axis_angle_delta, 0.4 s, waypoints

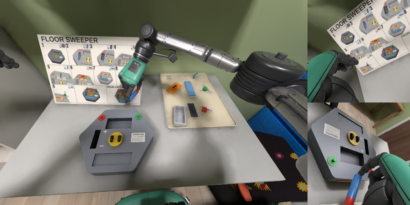R 519 25 113, 11 17 -98, -83 56 0, 42, tips 15 8 124, 15 84 125, 6 45 63, -10 42 56, -22 41 51. L 420 315 284, 0 0 -100, -100 -1 0, 96, tips 15 12 123, 21 -106 124, 4 -106 125, -13 -107 122, -28 -104 102. Base. Head -7 37. Camera 171 -11 448, 65 -10 -75, -12 -99 2

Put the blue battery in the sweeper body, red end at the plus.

right position: -12.1 11.3 -0.4; rotation: -0.36 0.14 0.92 29.7; gripper: 2.7; thumb: 0.0 1.2 0.0; index: 0.1 -1.2 -0.1; middle: 0.0 0.0 0.0; ring: 0.0 0.0 0.0; little: 0.1 -0.1 0.0
left position: 0.0 0.0 0.0
